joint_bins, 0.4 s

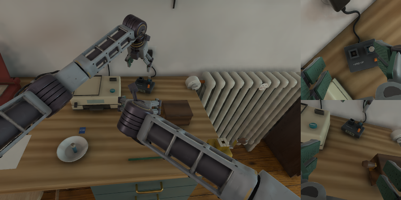R joints 88 4 -93 94 -144 60 70, 586 261 151, 67 48 -56, 58 -81 0, 112. L joints 73 31 -37 50 -140 91 22, 809 453 144, 33 12 -94, 34 -94 0, 93. Torso joints 220. Camera 219 -31 603, 61 41 -67, 61 -78 8

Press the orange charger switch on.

128 128 128 128 128 128 128 255 116 144 137 175 134 155 143 255 128
